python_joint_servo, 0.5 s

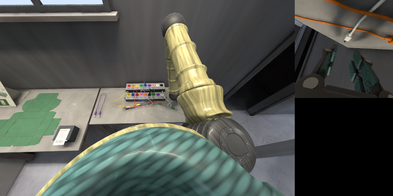R joints 106 23 -18 119 -138 -63 20, 466 -683 66, 17 -87 -47, 98 19 1, 40. Torso joints 816. Base. Head -30 54. Camera 113 -38 834, 50 -29 -81, -51 -86 0
arm.servo_j([1.850, 0.396, -0.316, 2.068, -2.414, -1.096, 0.355])
arm.gripper.move(0.040)
torso.move(0.816)
base.move(0.000, 0.000, 0.000)
head.move(-0.532, 0.950)

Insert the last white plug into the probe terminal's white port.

arm.servo_j([1.776, 0.407, -0.261, 1.994, -2.325, -1.089, 0.336])
arm.gripper.move(0.029)
head.move(-0.529, 0.948)
